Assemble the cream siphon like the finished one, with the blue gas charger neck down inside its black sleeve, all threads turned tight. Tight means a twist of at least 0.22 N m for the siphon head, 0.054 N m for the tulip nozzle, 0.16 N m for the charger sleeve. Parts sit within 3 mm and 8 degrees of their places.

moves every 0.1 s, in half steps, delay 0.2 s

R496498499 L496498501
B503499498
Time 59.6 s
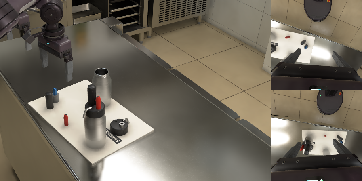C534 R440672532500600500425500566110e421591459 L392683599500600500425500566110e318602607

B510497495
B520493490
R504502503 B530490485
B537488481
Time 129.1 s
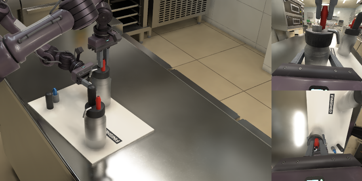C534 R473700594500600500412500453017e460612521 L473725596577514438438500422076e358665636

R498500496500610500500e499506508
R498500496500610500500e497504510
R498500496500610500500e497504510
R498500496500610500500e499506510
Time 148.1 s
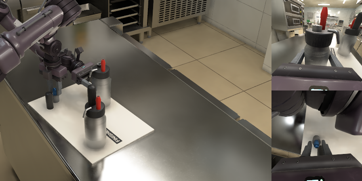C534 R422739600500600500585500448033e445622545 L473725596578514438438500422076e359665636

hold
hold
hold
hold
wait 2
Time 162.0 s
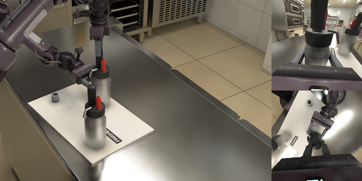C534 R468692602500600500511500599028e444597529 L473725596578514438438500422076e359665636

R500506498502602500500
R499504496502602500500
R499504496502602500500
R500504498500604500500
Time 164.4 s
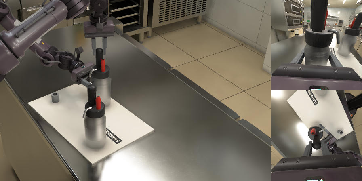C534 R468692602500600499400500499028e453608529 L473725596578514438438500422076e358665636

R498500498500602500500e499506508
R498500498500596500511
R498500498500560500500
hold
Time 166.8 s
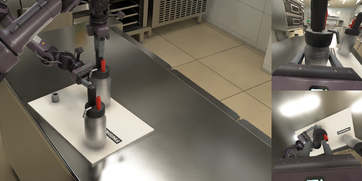C534 R468691602500600500556500417039e450603529 L473725596577514438438500422076e358665636

R500500498500398500500e497504508
R498498498500400500500e497504508
R498498496500400500500e495502507
R499498496500398500500e497504506
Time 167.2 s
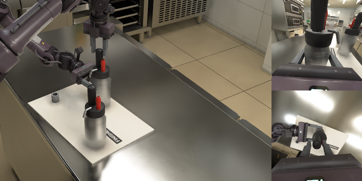C534 R468691602500600500598500479039e450603529 L473725596577514438438500422076e358665636

R499500496500398500500e499506506
R498500498500406500478e499506506
R498500498500442500500
hold
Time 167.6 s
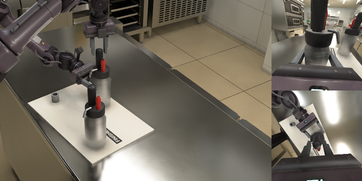C534 R468692602500600500583500556039e450603529 L473725596577514438438500422076e358665636

hold
hold
hold
R499498496500506500500
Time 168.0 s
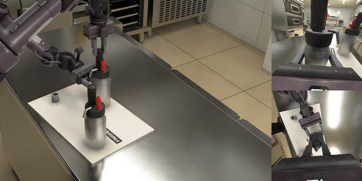C534 R468692602500600500581500559028e449603529 L473725596578514438438500422076e358665636

R499498496500542500500
R499498496500582500500
R498498496500598500500
R498498496500600500500
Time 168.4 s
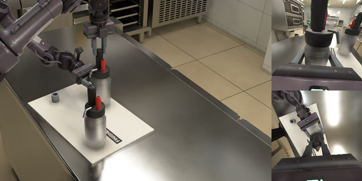C534 R468692602500600500595500530027e451605529 L473725596577514438438500422076e358665636

R498498496500600500500e505514505
R498498496500600500500e497504506
R498498496500602500500e497506506
R498498496500602500500e497506508
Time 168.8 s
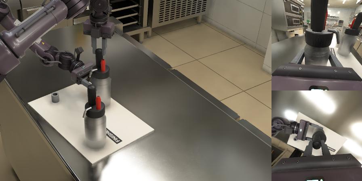C534 R468692602500600500590500456027e453607529 L473725596577514438438500422076e358665636

R498498498500602500500e495502509
R498498498500600500500e497504508
R496498497500600500500e497504508
R498498496500602500500e495502507
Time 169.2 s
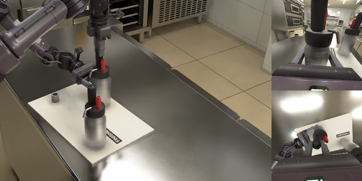C534 R468692602500600500534500406027e453607529 L473725596578514438438500422076e358665636

R498498498500602500500e497506508
R498498498500600500500e497506508
R498498498500600500500e497506508
R496498499500602500500e497506508
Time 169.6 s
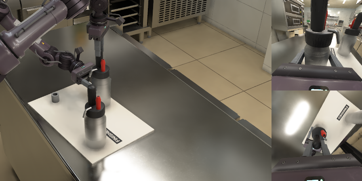C534 R468692602500600500459500409027e453608529 L473725596578514438438500422076e358665636

R498498498500602500500e495502507
R498498498500600500500e497504506
R498498498500600500500e499506506
R498498498500602500500e499506504
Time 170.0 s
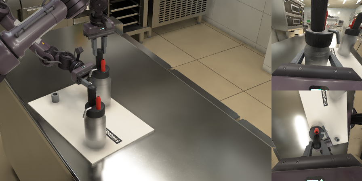C534 R468692602500600500407500462027e453608529 L473725597578514438438499422076e358665636

R498498498500602500500e497504506
R498498498500602500500e497504506
R498498498500602500500e497504506
R498498498500594500500e497506506
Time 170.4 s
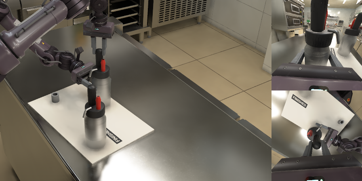C534 R468692602500600500407500538027e453608529 L473725597578514438438499422076e358665636

R498498498500558500500
hold
hold
hold
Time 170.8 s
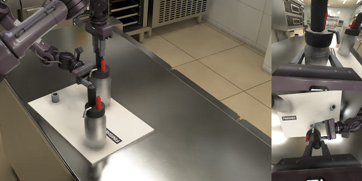C534 R468692602500600499433501574027e453608529 L473725597578514438438499422076e358665636

R499498496502530500500
R499498496502556500512
R500498498500542500500
R500498498500516500500
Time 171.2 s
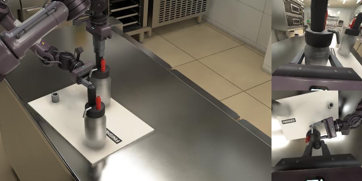C534 R468692602500600500450500587027e454610528 L473725596578514438438500422076e358665636

hold
R498498496
hold
R498500496500492500500
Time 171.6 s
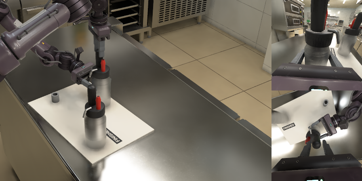C534 R468692602500600500456500590039e455610529 L473725596578514438438500422076e358665636

R498500496500454500500e489490507
R498498496500412500500
R499498496500394500500
R500498498500392500500e481482508
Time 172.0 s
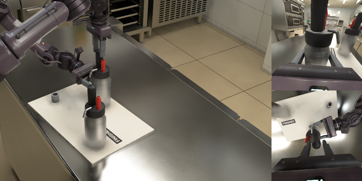C534 R468692602500600500428500570039e453608529 L473725596578514438438500422076e358665636

R498498498500392500500
R498498496500392500500
R499498496500392500500e493498507
R499498496500392500500e501508508
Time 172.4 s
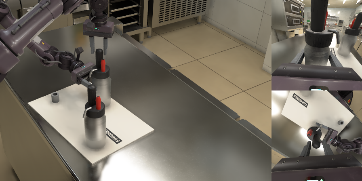C534 R468692602500600500400500495039e450603529 L473725596578514438438500422076e358665636

R500498498500392500500e499508508
R499500496500392500500e497504508
R498498496500392500500e497504506
R498498496500390500500e499506506
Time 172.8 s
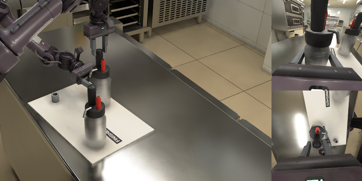C534 R468691602500600500435500424039e450603529 L473725596578514438438500422076e358665636

R498498496500390500500
R500500498500392500500e497504508
R500498498500392500500e503512506
R499500496500392500500e503510506
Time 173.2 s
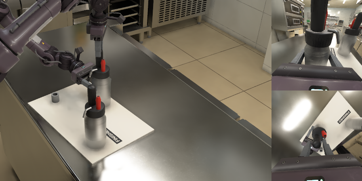C534 R468691602500600500513500401039e449602529 L473725596578514438438500422076e358665636

R499500496500392500500e499506506
R498500496500392500500e497502506
R498498498500390500500e495502507
R498498498500390500500e497504506
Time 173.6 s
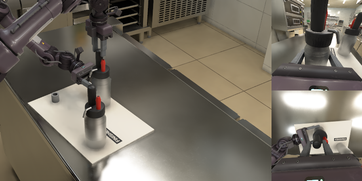C534 R468691602500600500581500442039e450603529 L473725596578514438438500422076e358665636

R500498498500392500500e501508506
R499498496500400500500e499506506
R499500496500438500500
R498500496500478500500
